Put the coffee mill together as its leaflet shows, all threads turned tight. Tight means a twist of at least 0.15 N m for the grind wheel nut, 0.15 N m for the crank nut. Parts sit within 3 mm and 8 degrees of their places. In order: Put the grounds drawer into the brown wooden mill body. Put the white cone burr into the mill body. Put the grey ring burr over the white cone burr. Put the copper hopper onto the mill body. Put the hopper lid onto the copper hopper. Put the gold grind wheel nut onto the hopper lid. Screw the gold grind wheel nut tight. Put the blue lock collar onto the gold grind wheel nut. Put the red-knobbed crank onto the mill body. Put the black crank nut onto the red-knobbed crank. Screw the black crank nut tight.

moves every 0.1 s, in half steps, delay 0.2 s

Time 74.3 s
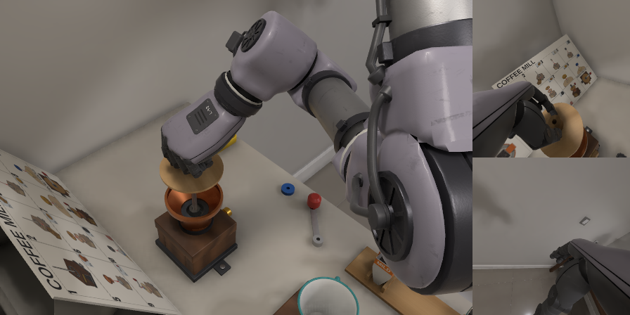C545 R662574487500600500487500599096t515488623i526605624m505606625r484606622l460602603e708477412 L485621365496598517591497541010t515472625i522438626m505455563r488457556l472460551e534555291

L500510500
L500510500
L500510500
L500510500
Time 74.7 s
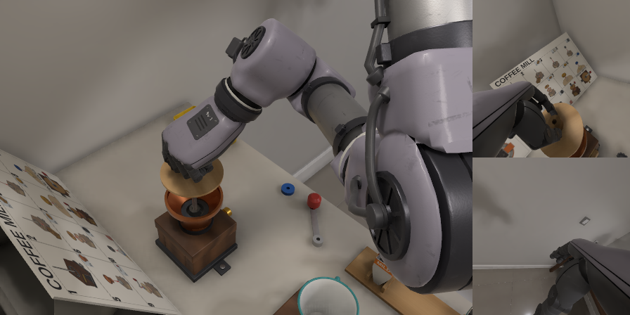C545 R662574487500600500487500599096t515488623i526605624m505606625r484606622l460602603e708477412 L485623365496598517591497541010t515472625i522438626m505455563r488457556l472460551e534556291

L500510500
L500508500
L500510500
L500510500
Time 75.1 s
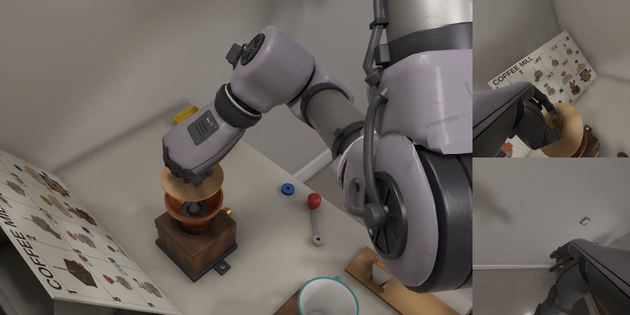C545 R662574487500600500487500599096t515488623i526605624m505606625r484606622l460602603e708477412 L485626365496598517591497541010t515472625i522438626m505455563r488457556l472460551e534556292

L500510500
L500510500
L500510500
L500510500
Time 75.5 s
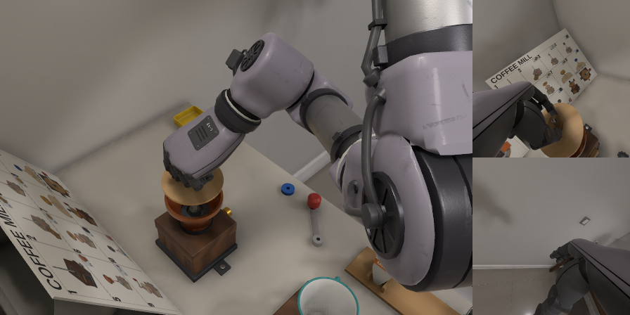C545 R662574487500600500487500599096t515488623i526605624m505606625r484606622l460602603e708477412 L485628365496598517591497541010t515472625i522438626m505455563r488457556l472460551e534557292

L500510500
L500510500
L500510500
L500510500
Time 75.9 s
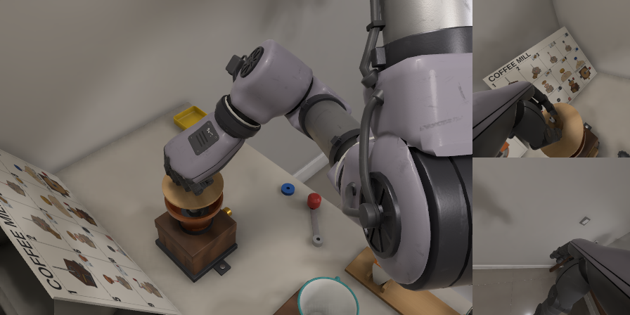C545 R662574487500600500487500599096t515488623i526605624m505606625r484606622l460602603e708477412 L485630365496598517591497541010t515472625i522438626m505455563r488457556l472460551e534558293

L500510500
L500510500
L500510500
L500508500
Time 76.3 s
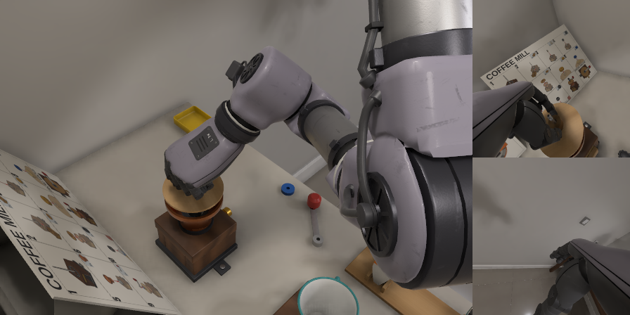C545 R662574487500600500487500599096t515488623i526605624m505606625r484606622l460602603e708477412 L485633365496598517591497541010t515472625i522438626m505455563r488457556l472460551e534558293

L500508500
L500508500
L500508500
L500508500
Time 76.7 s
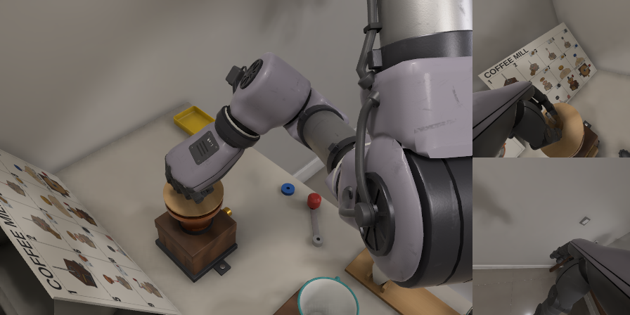C545 R662574487500600500487500599096t515488623i526605624m505606625r484606622l460602603e708477412 L485635365496598517591497541010t515472625i522438626m505455563r488457556l472460551e533559294

L500508500
L500508500
hold
hold
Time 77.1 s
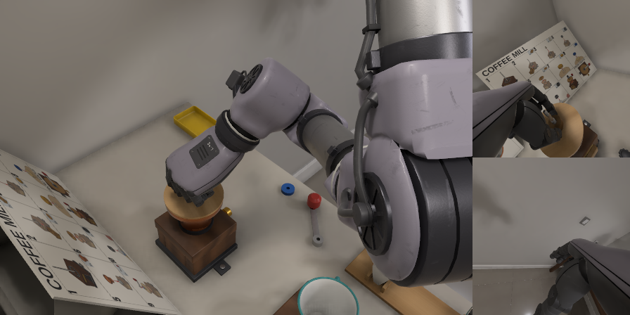C545 R662574487500600500487500599096t515488623i526605624m505606625r484606622l460602603e708477412 L485636365496598517591497541010t515472625i522438626m505455563r488457556l472460551e533559294

L500500500
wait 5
Lt501494498i500506498
L500498500t500499500i500501500
Lt500501500i500499500
hold
Lt500501500i500499500
Li500499500
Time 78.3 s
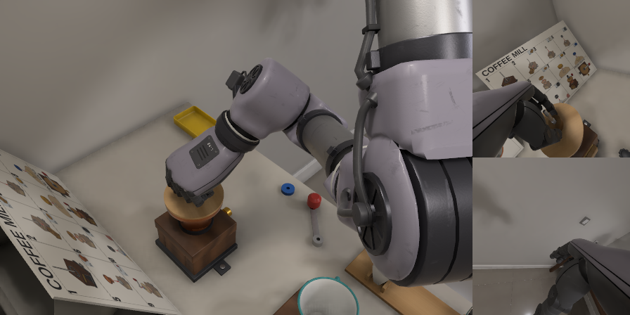C545 R662575487500600500487500599096t515488623i526605624m505606625r484606622l460602603e708477412 L485636365496598517591497541012t515473625i522437626m505455563r488457556l472460551e533559295

Lt500505500i500495500m500500501
Lt501507500i501492500m500501505r500502504l500501504
Lt500507500i501492500m500500506r500501505
Lm500500506r500501505l500501505
Lt500501500m500500506r500501505l500501504
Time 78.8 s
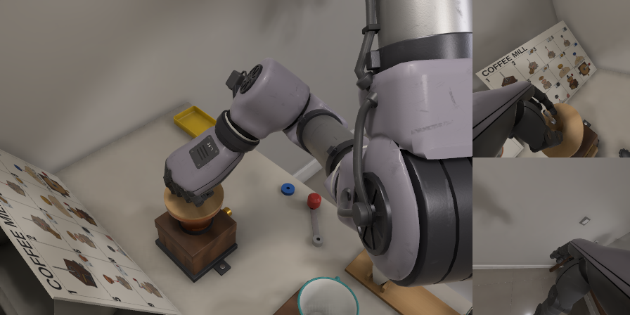C545 R662574487500600500487500599096t515488623i526605624m505606625r484606622l460602603e708477412 L485636365496598517591497541019t515478625i522431626m505456565r488457557l472460552e533559295

Lr500501505l500501504
L501482498r500501504
L501458494m500500501
L500450496
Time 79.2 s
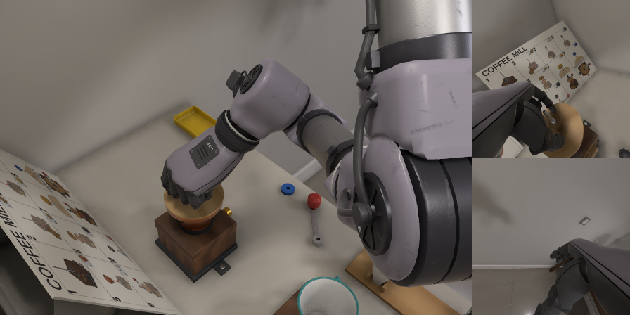C545 R662574487500600500487500599096t515488623i526605624m505606625r484606622l460602603e708477412 L485636365496598517591497541025t515481625i523426626m505456573r489459564l473462558e533559295

L498452504
L499468506
hold
hold
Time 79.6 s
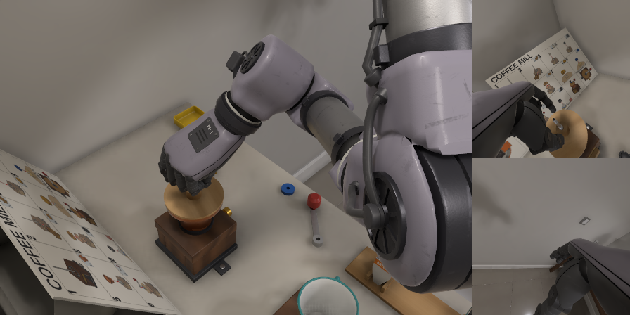C545 R662575487500600500487500599096t515488623i526605624m505606625r484606622l460602603e708477412 L485627365496598517591497541025t515481625i523426626m505456574r489460566l473462559e534556292

hold
hold
B498497506
B494489518
B489480534
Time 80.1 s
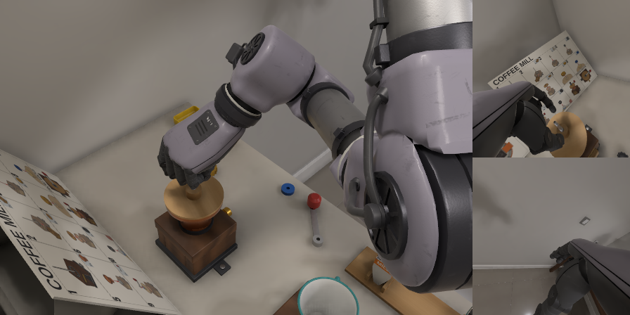C545 R662574487500600500487500599096t515488623i526605624m505606625r484606622l460602603e708477412 L485625365496598517591497541025t515481625i523426626m505456574r489460566l473462559e534556292

B485471548
B482465559
B480460566
B480459568
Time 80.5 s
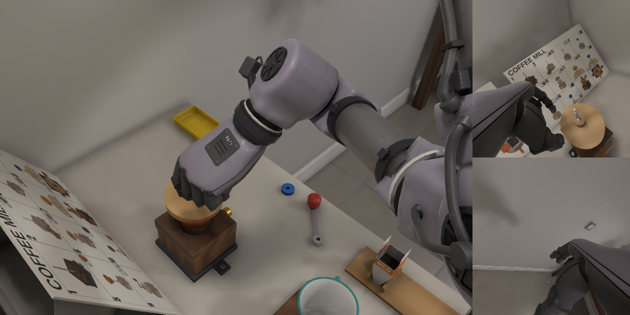C545 R658575491500600500478500598096t515488623i526605624m505606625r484606622l460602603e710477421 L492625353494598517587497549025t515481625i523426626m505456574r489460566l473462559e548556284

B480460567
B482464560
B485470550
B489478538
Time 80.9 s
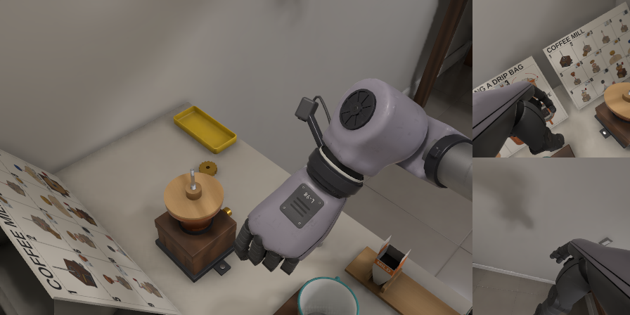C545 R647574498500600500459500591096t515488623i526605624m505606625r484606622l460602603e713476440 L514625329491598515575497566025t515481625i523426626m505456574r489460566l473462559e582556273

B494487523
hold
hold
hold
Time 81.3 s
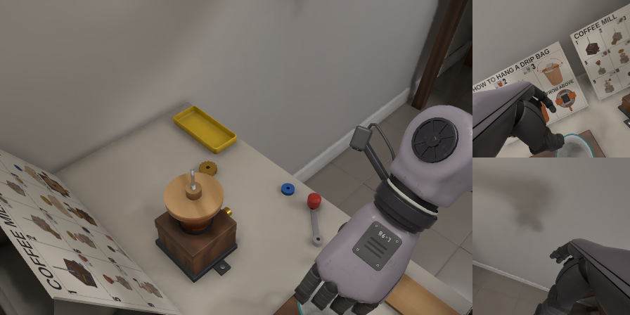C545 R641575501500600500448500585096t515488623i526605624m505606625r484606622l460602603e712476452 L528625317489598514566497575025t515481625i523426626m505456574r489460566l473462559e603556270

hold
hold
L493506526498510499500t500501500i500498500
L484514555497522501500t500505500i501495500
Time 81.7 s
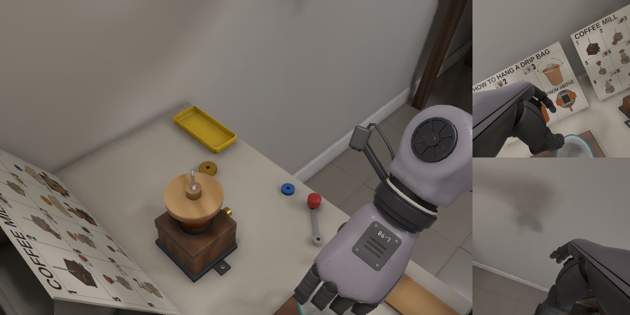C545 R640574501500600500448500585096t515488623i526605624m505606625r484606622l460602603e712477452 L528625317489598514566497575025t515481625i523426626m505456574r489460566l473462559e602556270

L479520579497530501500t500506500i501494500
L477524590496536500500
L474526597495538502500
L473526599495538502500
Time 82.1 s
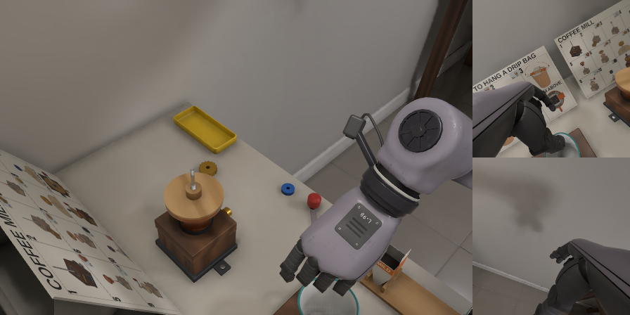C545 R640574501500600500448500585096t515488623i526605624m505606625r484606622l460602603e713477452 L525628328491599514576498564031t515485625i523422626m505456574r489460566l473462559e603563278

L472526600496540500500
L474526601496540500500
L474524597497538501500
L474524597497540501500
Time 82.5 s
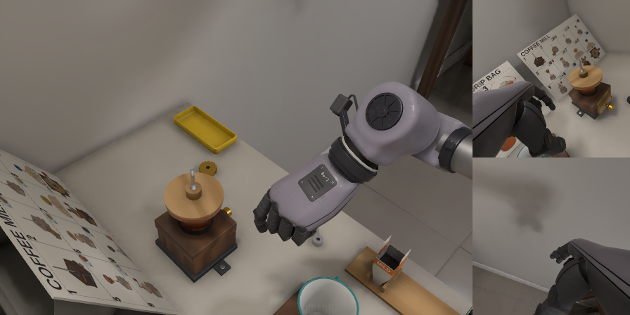C545 R640574501500600500448500585096t515488623i526605624m505606625r484606622l460602603e713477452 L519634349494599511592501539034t515487625i523420626m505456574r489460566l473462559e600574294

L474524597496540500500
L475526600496540500500
L473528599496538500500
L469530597496540500500
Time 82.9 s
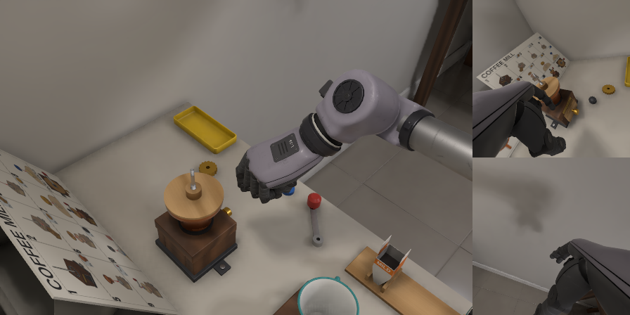C545 R640575501500600500448500585096t515488623i526605624m505606625r484606622l460602603e713477452 L513639371497600509599502510034t515487625i523420626m505456574r489460566l473462559e593581308

L460536592497540501500
L453544581497540501500
L446552569496540500500
L439558560496540500500
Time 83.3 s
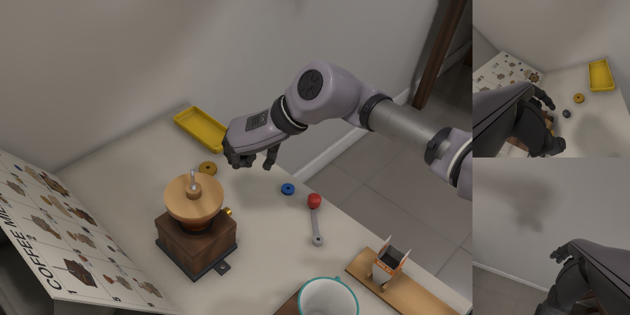C545 R640574501500600500448500585096t515488623i526605624m505606625r484606622l460602603e713477452 L506647393499600505598502480034t515487625i523420626m505456574r489460566l473462559e582585322

L439558556496536500500
L445552548497532501500
L456544540497528501500
L468532526498520499500
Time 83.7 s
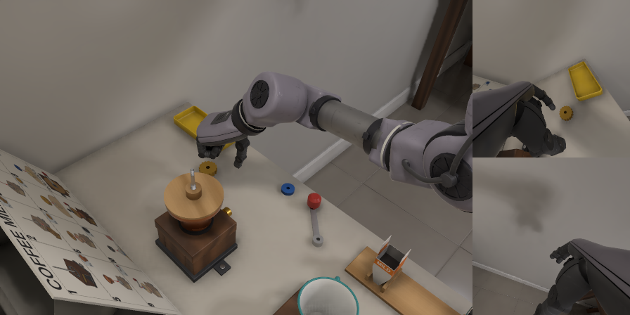C545 R640575501500600500448500585096t515488623i526605624m505606625r484606622l460602603e713477452 L494659406500600501588500452034t515487625i523420626m505456574r489460566l473462559e565586334

L484518514500510500500
hold
hold
hold
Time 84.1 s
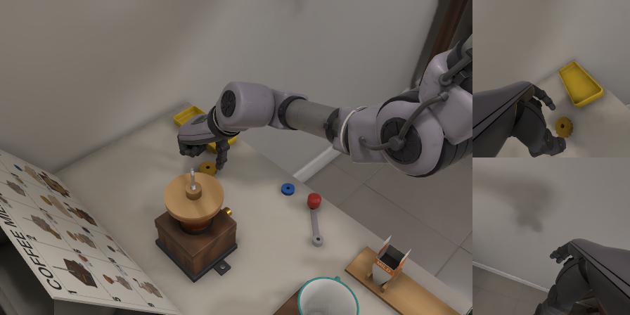C545 R640574501500600500448500585096t515488623i526605624m505606625r484606622l460602603e713477452 L487666413500600499579500439034t515487625i523420626m505456574r489460566l473462559e555584343

L498512499t500497500i500502500
L501524498t500496500i500503500
L501526498t500491499i499507499m500500499r500500498l500500499
L500524500t500498500i500503500m500500501r500501500l500501500
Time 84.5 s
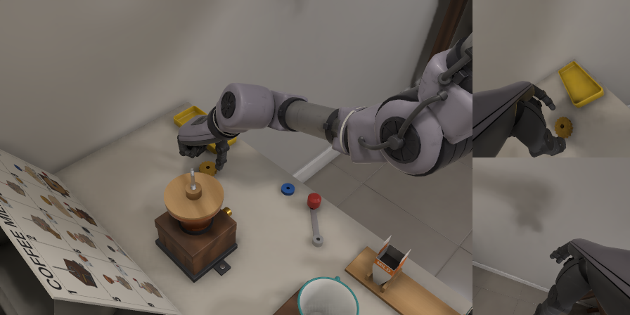C545 R640575501500600500448500585096t515488623i526605624m505606625r484606622l460602603e713477452 L487667413500600500579500439033t515486625i523420626m505456574r489460566l473462559e555584344

L500520500503500499500t500497500i500504500r500500501
L500514500t500497500i500505500r500500501l500500501
L501508498t500496500
Lt500499500i500501500
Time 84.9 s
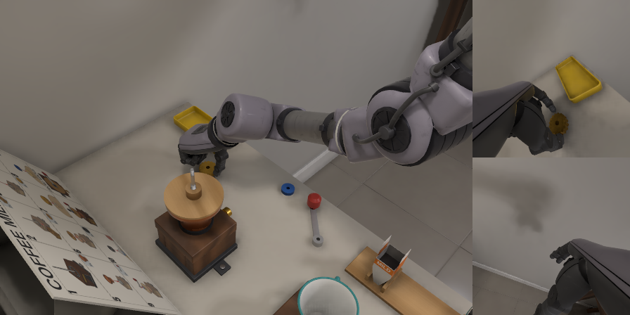C545 R640574501500600500448500585096t515488623i526605624m505606625r484606622l460602603e713477452 L487672413500600500579500439025t515481624i523426626m505456574r489460566l473463559e553583346

Lt501496499i500504499m500500499r500500499l500500499
Lt501491498i500508498m500500497r500500497l500500498
Lt501488498i499512497l500500497
Lt501489498m500500497r500500497
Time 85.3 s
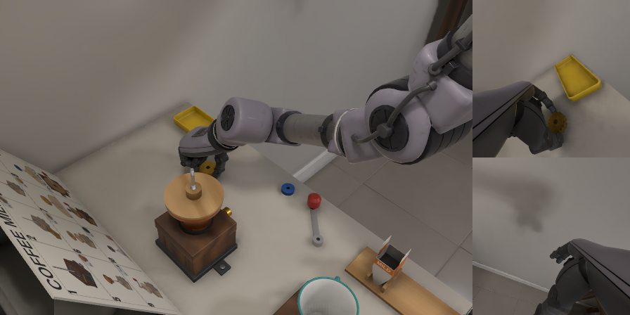C545 R640574501500600500448500585096t515488623i526605624m505606625r484606622l460602603e713477452 L487673413500600501579500439022t515479624i523428626m505456574r489460566l473462559e552583347

Lm500500497r500500497l500500498
Lm500500497r500500497l500500498
L500496500m500500497r500500497l500500498
L498476495
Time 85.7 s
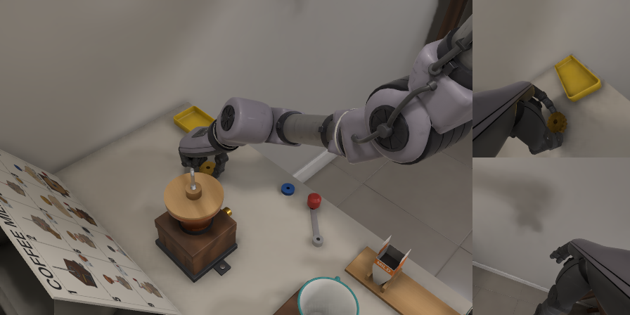C545 R640574501500600500448500585096t515488623i526605624m505606625r484606622l460602603e713477452 L487673413500600501579500439021t515478624i523429625m505456570r489460561l473462556e552583347

L499452488500496500500m500500497r500499497l500499498
L499436472500476500500
L499428459498456499500m500500497r500499498l500499498
L499422450498446499500
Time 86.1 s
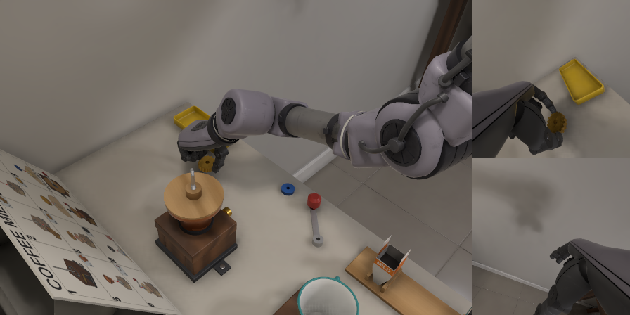C545 R640574501500600500448500585096t515488623i526605624m505606625r484606622l460602603e713477452 L487666411500600501581500442021t514478624i523429625m505456566r488459558l473462554e555584342

L498420447500444500500m500499498r500499499l500499498
L498420444499446502500
L496418444497448501500
L497420446498448499500
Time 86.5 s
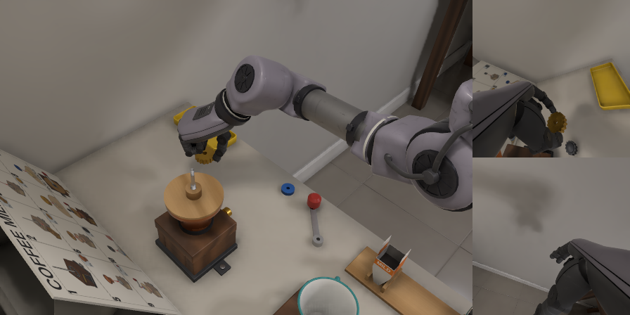C545 R640574501500600500448500585096t515488623i526605624m505606625r484606622l460602603e713477452 L487649400500600501598500478021t514478624i523429625m505455564r488458556l472461551e562586333

L497420446500446500500
L496418444500444500500
L496422444498446499500
L495434441496448500500
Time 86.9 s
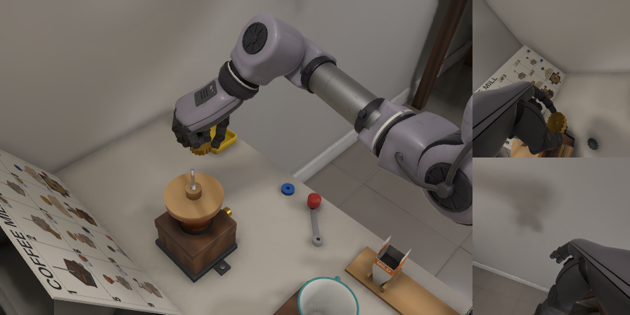C545 R640574501500600500448500585096t515488623i526605624m505606625r484606622l460602603e713477452 L486631387500600502598500518021t514478624i523429625m505455563r488458556l472461551e564586329

L496452439497450501500
L495478441498456499500
L497500446498466499500
L496508455498474499500
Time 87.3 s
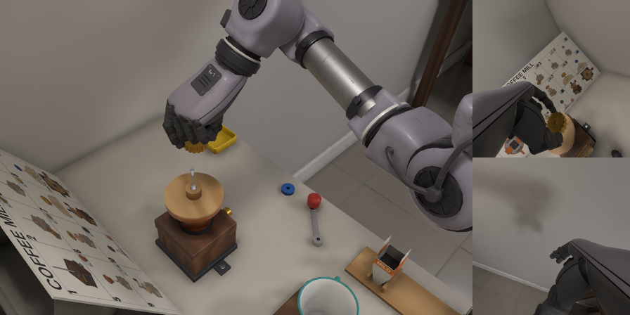C545 R640574501500600500448500585096t515488623i526605624m505606625r484606622l460602603e713477452 L486619374499600501585500553021t514478624i523429625m505455563r488458556l472460551e560586326

L497510467498480499500
L498504483
hold
L500500500
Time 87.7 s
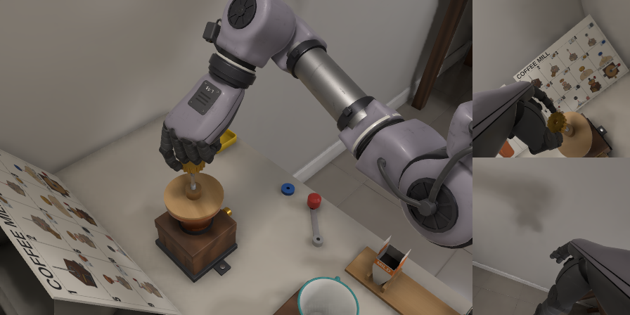C545 R640575501500600500448500585096t515488623i526605624m505606625r484606622l460602603e713477452 L485620366500600501574500567021t514478624i523429625m505455563r488458556l472460551e556586321

Lt503489498m500500499r500499500l500499500
hold
hold
hold
L499500502
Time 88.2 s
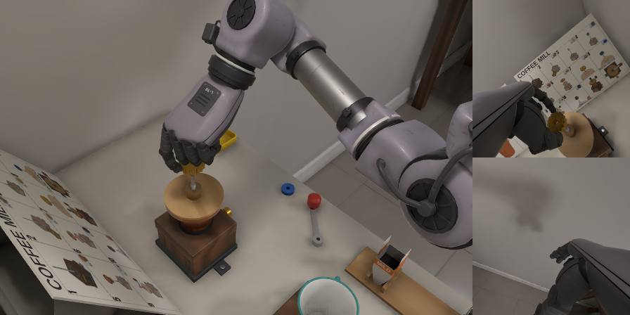C545 R640574501500600500448500585096t515488623i526605624m505606625r484606622l460602603e713477452 L485620365500600500574500567021t515478624i523429625m505455562r488457556l472460551e556585320

hold
hold
hold
hold
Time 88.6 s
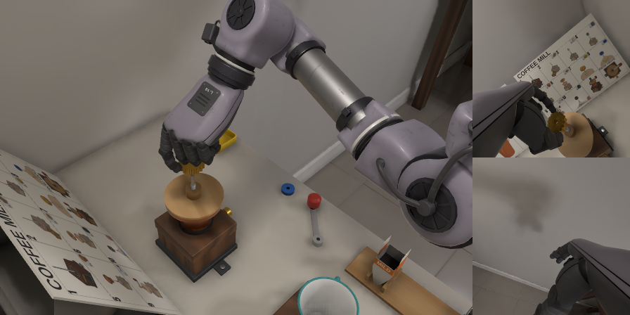C545 R640574501500600500448500585096t515488623i526605624m505606625r484606622l460602603e713477452 L485620366500600500574500567021t515478624i523429625m505455562r488457556l472460551e556585321

L499500497
L500502496
L501506498
L500508500
L500510500
L501510498
